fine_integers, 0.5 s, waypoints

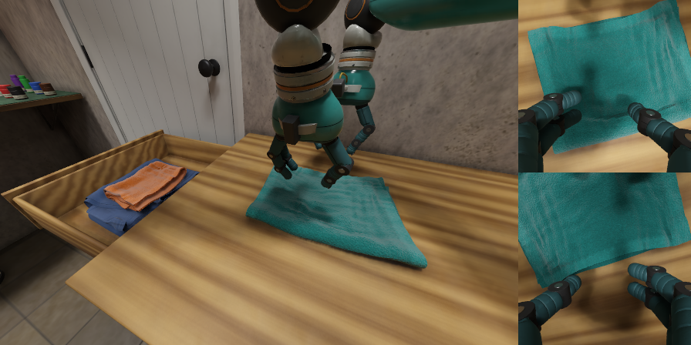R 576 -129 889, -13 2 -99, 51 86 -5, 50, tips 0 -34 145, 12 33 146, -12 33 146. L 449 -49 889, 26 -20 -94, -52 -85 4, 50, tips 0 34 146, 12 -33 147, -12 -33 147. Base. Head 6 34. Camera 196 10 1060, 82 8 -56, 10 -99 0
57592,-12880,88902,-8020,-28983,251,5012,0,-3428,14544,1152,3297,14644,-1152,3290,14639,44928,-4892,88889,28676,-7924,4698,4984,0,3409,14555,1152,-3282,14659,-1152,-3287,14683,0,0,0,1006,5995

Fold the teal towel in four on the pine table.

57632,-12956,88879,-8026,-28986,241,4995,0,-3389,14540,1151,3248,14636,-1152,3251,14632,44946,-4973,88886,28685,-7931,4684,4989,0,3420,14551,1151,-3242,14651,-1151,-3297,14677,-761,-3551,2368,998,5997
